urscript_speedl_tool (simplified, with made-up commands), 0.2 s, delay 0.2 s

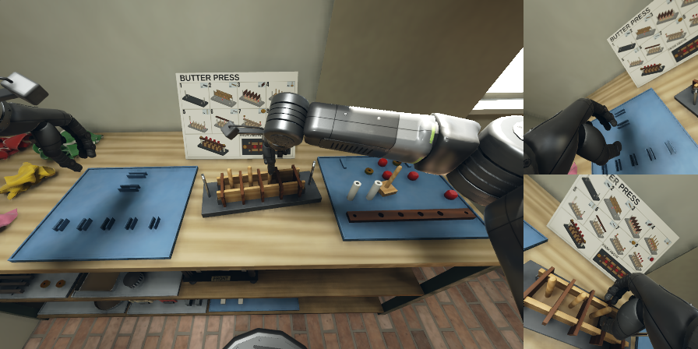R 18 371 398, 0 100 -2, -6 2 100, 28, tips 15 25 124, 24 68 125, 6 69 126, -10 40 65, -22 39 59. L -376 259 302, 0 100 0, 16 0 -99, 26, tips 15 -26 124, 24 -67 126, 7 -68 125, -10 -40 66, -21 -39 60. Base. Head 6 37. Camera 497, -1 72 70, 100 1 0

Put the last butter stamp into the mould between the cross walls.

right: speedl(in_tool([-0.178, -0.014, -0.111, 0.00, 0.00, 0.00]), a=5)
right: rq_move(179)
right: set_thumb([0.000, 0.000, 0.000])
right: set_index([0.000, 0.000, 0.000])
right: set_middle([0.000, 0.000, 0.000])
right: set_ring([0.000, 0.000, 0.000])
right: set_little([0.000, 0.000, 0.000])
left: speedl(in_tool([-0.002, 0.000, 0.000, 0.00, 0.00, 0.00]), a=5)
left: rq_move(185)
left: set_thumb([0.000, 0.000, 0.000])
left: set_index([0.000, 0.000, 0.000])
left: set_middle([0.000, 0.000, 0.000])
left: set_ring([0.000, 0.000, 0.000])
left: set_little([0.000, 0.000, 0.000])
set_base([0.000, 0.000, 0.00])
set_head([0.00, 0.00])
